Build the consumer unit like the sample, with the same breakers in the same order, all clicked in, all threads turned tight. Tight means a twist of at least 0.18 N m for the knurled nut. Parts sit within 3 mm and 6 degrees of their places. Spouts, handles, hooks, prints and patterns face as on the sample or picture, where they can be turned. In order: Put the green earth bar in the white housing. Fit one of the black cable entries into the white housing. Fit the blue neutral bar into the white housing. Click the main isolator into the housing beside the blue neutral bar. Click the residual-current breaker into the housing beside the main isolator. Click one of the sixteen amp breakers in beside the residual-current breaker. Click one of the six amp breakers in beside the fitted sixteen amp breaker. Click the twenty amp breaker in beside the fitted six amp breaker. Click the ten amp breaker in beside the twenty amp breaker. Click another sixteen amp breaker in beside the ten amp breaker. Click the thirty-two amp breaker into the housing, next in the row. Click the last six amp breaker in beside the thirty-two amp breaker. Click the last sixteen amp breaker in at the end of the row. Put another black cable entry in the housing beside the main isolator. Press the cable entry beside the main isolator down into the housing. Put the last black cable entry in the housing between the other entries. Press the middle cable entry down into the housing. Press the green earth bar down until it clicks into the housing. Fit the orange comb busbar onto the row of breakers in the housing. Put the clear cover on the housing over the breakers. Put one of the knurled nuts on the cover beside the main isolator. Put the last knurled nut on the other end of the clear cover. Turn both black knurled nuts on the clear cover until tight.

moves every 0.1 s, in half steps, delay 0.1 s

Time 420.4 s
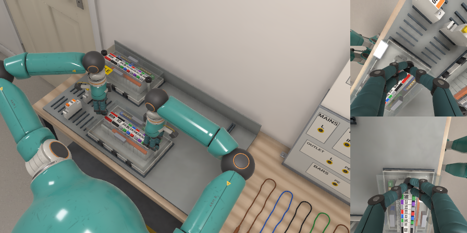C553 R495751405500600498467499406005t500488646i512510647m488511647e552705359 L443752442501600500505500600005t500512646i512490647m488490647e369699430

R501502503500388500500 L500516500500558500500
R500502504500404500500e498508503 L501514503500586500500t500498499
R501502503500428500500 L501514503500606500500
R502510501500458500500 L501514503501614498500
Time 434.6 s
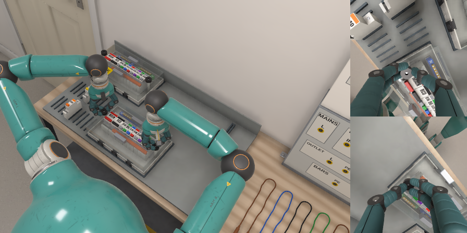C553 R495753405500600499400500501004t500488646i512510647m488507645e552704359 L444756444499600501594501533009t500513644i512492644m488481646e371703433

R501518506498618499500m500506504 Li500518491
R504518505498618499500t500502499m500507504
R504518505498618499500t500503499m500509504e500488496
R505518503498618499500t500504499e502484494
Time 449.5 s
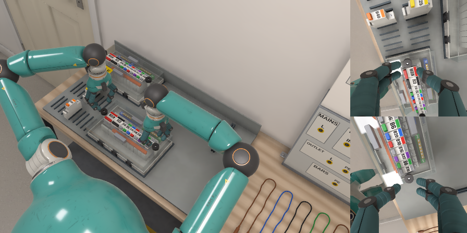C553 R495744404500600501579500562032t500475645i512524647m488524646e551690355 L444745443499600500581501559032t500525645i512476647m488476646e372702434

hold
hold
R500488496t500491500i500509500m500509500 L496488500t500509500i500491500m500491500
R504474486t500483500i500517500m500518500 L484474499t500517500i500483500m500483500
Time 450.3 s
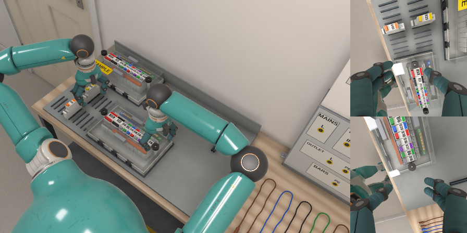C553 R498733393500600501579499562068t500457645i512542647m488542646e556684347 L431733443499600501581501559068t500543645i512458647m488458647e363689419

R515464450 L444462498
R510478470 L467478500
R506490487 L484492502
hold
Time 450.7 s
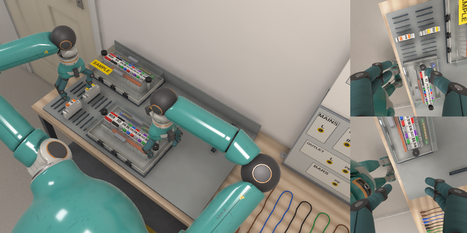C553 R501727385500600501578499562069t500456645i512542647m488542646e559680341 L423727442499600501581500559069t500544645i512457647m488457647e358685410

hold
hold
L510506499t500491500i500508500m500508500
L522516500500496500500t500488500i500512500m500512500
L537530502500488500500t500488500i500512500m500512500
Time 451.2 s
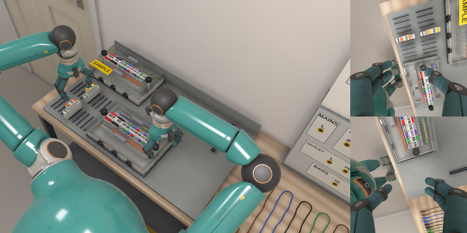C553 R501727385500600500578500562069t500456645i512542647m488542646e559680341 L424728442499600501581501559061t500539645i512461647m488461647e359685412

L551544502500480500500t500488500i500512500m500512500
L564560503500472500500t500496500i500504500m500504500
L569572504500468500500t500489498i500509498m500509498
L556574502500472500500t500497500i500504500m500503500
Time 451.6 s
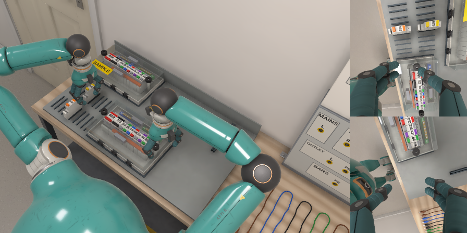C553 R501727385500600500578500562069t500456645i512542647m488542646e559680341 L436739443498600500569501572038t500528645i512472647m488472647e368696427

L536568499501480498500t500497500i500505500m500504500
L517550499501490498500t500491498i500508499m500507499
L506532499t500475489i500520493m500520493
L500516500t500497499i500504499m500503499
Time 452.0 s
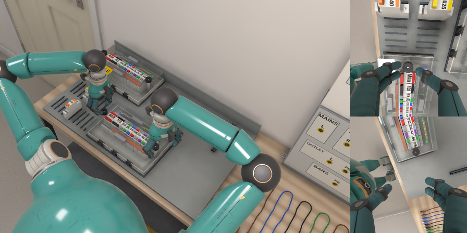C553 R501727385500600500578500562069t500456645i512542647m488542646e559680341 L443752443498600501560501580021t500518644i512481646m488480645e371702433

Lt500510504i500494502m500495502
Li500489504m500490504
Li500493502m500490504
Li500498500m500489504
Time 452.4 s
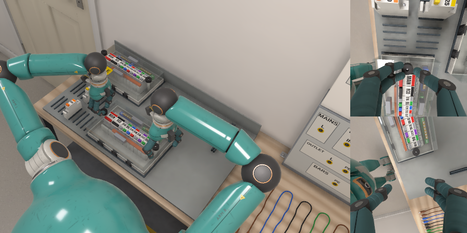C553 R501727385500600500578500562069t500456645i512542647m488542646e559680341 L443753443499600501560500580022t500522645i512479647m488485644e371702432

Lm500488504
Lm500487504
Lm500486504
Lm500499500
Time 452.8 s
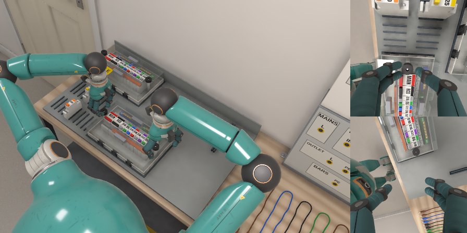C553 R501727385500600500578500562069t500456645i512542647m488542646e559680341 L443754443499600500560500580029t500523646i512478646m488475648e371702432

Lm500504499
L500504500t500495500i500508501m500513499
L498514499i500510500m500514499
L498516499498500499500t500495500i500505500m500507499
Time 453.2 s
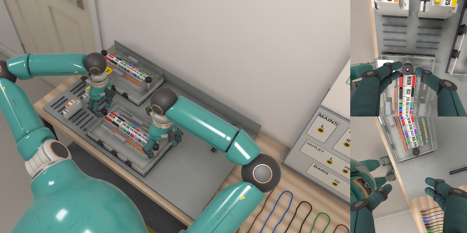C553 R501727385500600500578500562069t500456645i512542647m488542646e559680341 L443754443499600501560500580023t500521646i512482647m488480647e370701432

L500510500i500504500m500501499
Lt500484493i500511495m500513495
Lt500469483i500523489m500526489
Lt500460473i500531482m500535482
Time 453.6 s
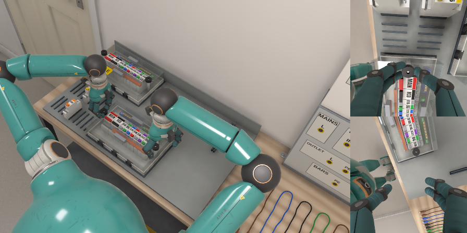C553 R501727385500600500578500562069t500456645i512542647m488542646e559680341 L443756443499600500560501580015t500517645i512487646m488483646e370701432

Lt500465477i500526486m500532484
Lt500463474i500524486m500535481
Lt500463475i500523487
L502500497500516500500
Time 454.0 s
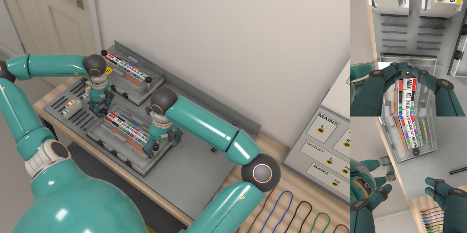C553 R501727385500600500578500562069t500456645i512542647m488542646e559680341 L443756443499600500560501580011t500515644i512492644m488483646e370701432

L504500498500548500500
L504500498500572500500
L503500495501580498500
L503500495501564498500
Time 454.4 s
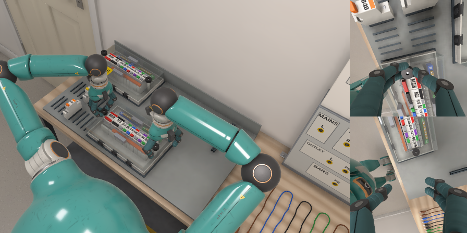C553 R501727385500600500578500562069t500456645i512542647m488542646e559680341 L443756444499600500589501546010t500515644i512492644m488483646e370702432

L502500494500534500500
hold
Li500522488m500536480
hold
L502500494500500500500t500480490i500511495m500520492
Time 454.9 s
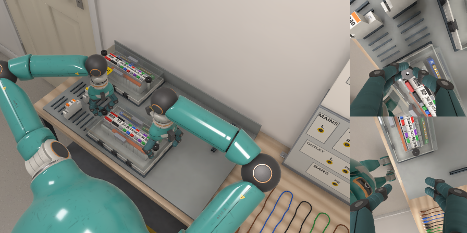C553 R501727385500600500578500562069t500456645i512542647m488542646e559680341 L443756444499600500594501535010t500515644i512492644m488483646e371702433

L502500494500494500500t500499500i500501500m500501500
L502500494500492500500t500501500i500499500m500499500
L500500496500492500500t500502500i500498500m500498500
L500500496500482500500t500503500i500497500m500497500
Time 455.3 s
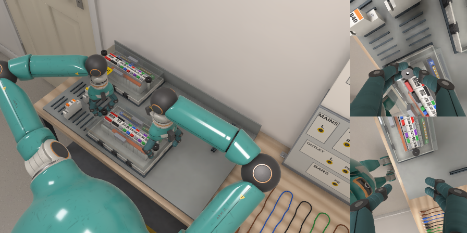C553 R501727385500600500578500562069t500456645i512542647m488542646e559680341 L443756444498600500591501541015t500518645i512491645m488481647e371702433

L500500496500466500500t500506500i500489501m500495500
L500498496500466500500t500508501i500485502m500495500
L500492496500482500500t500504501i500484502m500497500
L501482498500494500500i500490501
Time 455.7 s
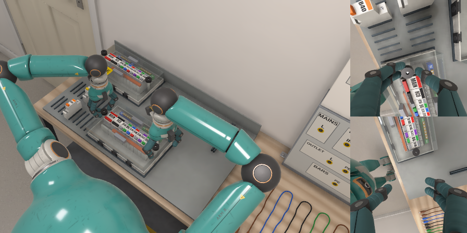C553 R501727385500600500578500562069t500456645i512542647m488542646e559680341 L443756443499600500581501558029t500524645i512480646m488476647e371702433

L500474500i500498500
L499464502
L499452502i500502500
L500458500
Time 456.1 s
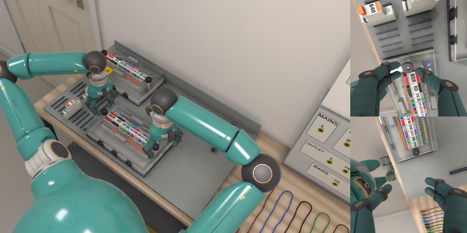C553 R501727385500600500578500562069t500456645i512542647m488542646e559680341 L443749443499600500581501559032t500525646i512475646m488476647e371702433

L500480500t500501500
hold
hold
L494490498t500504500i500496500m500496500
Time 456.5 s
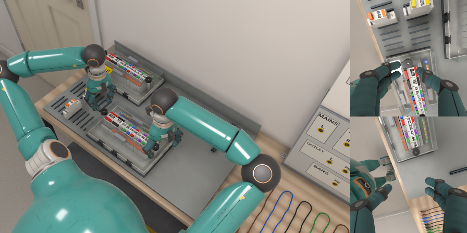C553 R501727385500600500578500562069t500456645i512542647m488542646e559680341 L443745443499600500581501559032t500525646i512476646m488476647e372703434

L484474499t500512500i500488500m500488500
L462456499t500518500i500482500m500482500
L440444497e452422419
L428442497e451424406
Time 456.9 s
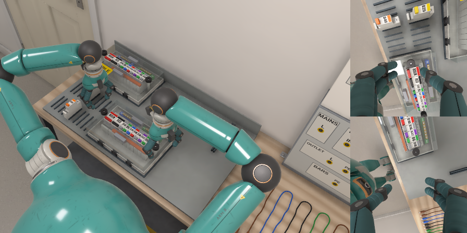C553 R501727385500600500578500562069t500456645i512542647m488542646e559680341 L437738443498600500581501559059t500539646i512463647m488463647e365692423

L427446498e458444411
L446462499
L468478498
L486490500
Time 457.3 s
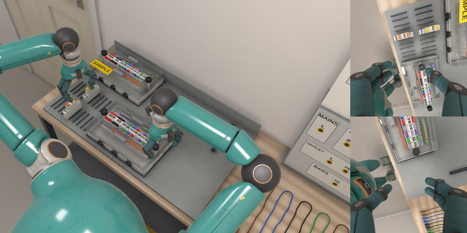C553 R501727385500600500578500562069t500456645i512542647m488542646e559680341 L424728442499600500580500559069t500544646i512457646m488457647e359683409

hold
hold
hold
hold
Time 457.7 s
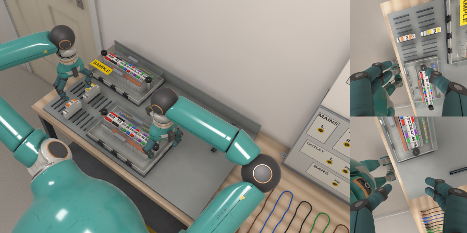C553 R501727385500600500578500562069t500456645i512542647m488542646e559680341 L423727442499600500581501559069t500544646i512457646m488457647e359683408

hold
hold
hold
hold
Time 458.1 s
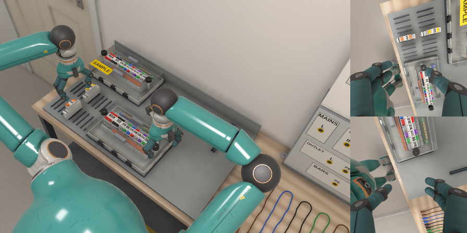C553 R501727385500600500578500562069t500456645i512542647m488542646e559680341 L423727442499600500581501559069t500544646i512457646m488457647e359683409

hold
hold
hold
hold
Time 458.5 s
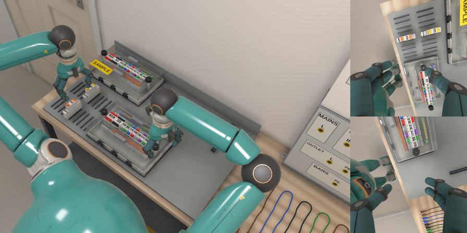C553 R501727385500600500578500562069t500456645i512542647m488542646e559680341 L423727442499600500581501559069t500544646i512457646m488457647e359683409

done
